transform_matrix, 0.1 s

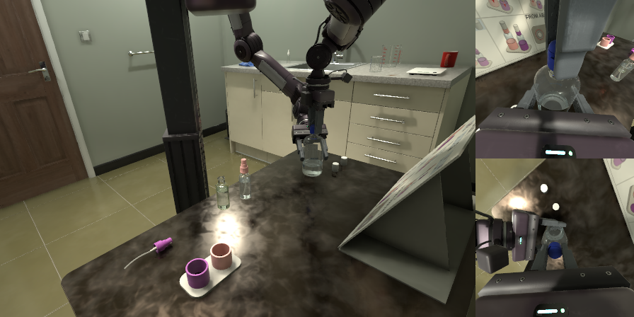R 302 -101 156, 0 -1 -100, 19 -98 0, 27. L 300 -113 67, -9 -88 -47, -99 11 0, 63. Base. Camera 21 -882 436, 4 91 -42, 100 -7 -6
right matrix: 0.982 0.187 -0.004 0.302 0.187 -0.982 -0.005 -0.101 -0.005 0.004 -1.000 0.156; gripper: 0.027
left matrix: -0.050 -0.994 -0.094 0.300 -0.469 0.107 -0.877 -0.113 0.882 0.000 -0.471 0.067; gripper: 0.063
base: 0.000 0.000 0.000

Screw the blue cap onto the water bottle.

right matrix: 0.984 0.178 -0.005 0.302 0.178 -0.984 -0.004 -0.101 -0.005 0.003 -1.000 0.156; gripper: 0.018
left matrix: -0.042 -0.996 -0.084 0.301 -0.470 0.094 -0.877 -0.113 0.881 0.003 -0.472 0.067; gripper: 0.053
